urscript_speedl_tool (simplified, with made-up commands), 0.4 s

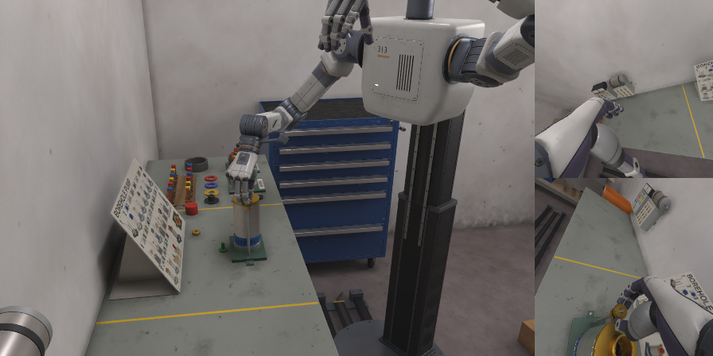R -67 580 1222, 1 100 0, -36 0 -93, 20, tips 15 29 124, 24 64 125, 6 63 125, -10 42 56, -22 42 51. L 148 92 871, 0 100 0, 79 0 61, 96, tips 15 12 123, 21 -106 124, 4 -106 125, -13 -107 122, -28 -104 102. Base. Camera 1589, 0 39 92, 100 1 0

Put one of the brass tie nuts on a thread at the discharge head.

right: speedl(in_tool([0.000, -0.003, 0.000, 0.00, -0.01, 2.04]), a=5)
right: rq_move(241)
right: set_thumb([0.000, 0.000, 0.000])
right: set_index([0.000, 0.000, 0.000])
right: set_middle([0.000, 0.000, 0.000])
right: set_ring([0.000, 0.000, 0.000])
right: set_little([0.000, 0.000, 0.000])
left: speedl(in_tool([0.000, 0.000, 0.000, 0.00, 0.00, 0.00]), a=5)
left: rq_move(0)
left: set_thumb([0.000, 0.000, 0.000])
left: set_index([0.000, 0.000, 0.000])
left: set_middle([0.000, 0.000, 0.000])
left: set_ring([0.000, 0.000, 0.000])
left: set_little([0.000, 0.000, 0.000])
set_base([0.000, 0.000, 0.000])
